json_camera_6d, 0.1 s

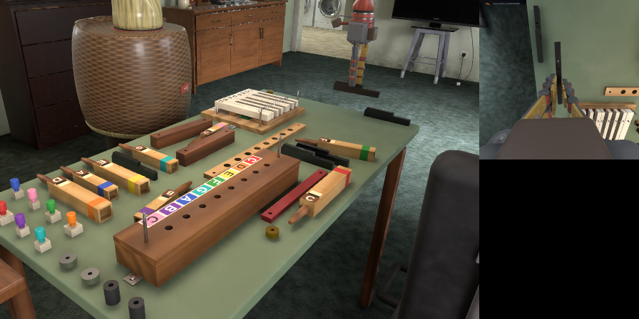R 361 -252 1301, -1 90 44, -56 36 -75, 10. Base. Camera 468, 3 -90 -44
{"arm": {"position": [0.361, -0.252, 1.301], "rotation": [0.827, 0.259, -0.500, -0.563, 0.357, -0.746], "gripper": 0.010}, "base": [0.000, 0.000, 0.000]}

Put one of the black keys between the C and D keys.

{"arm": {"position": [0.293, -0.271, 1.308], "rotation": [0.821, 0.283, -0.496, -0.570, 0.349, -0.744], "gripper": 0.006}, "base": [0.000, 0.000, 0.000]}
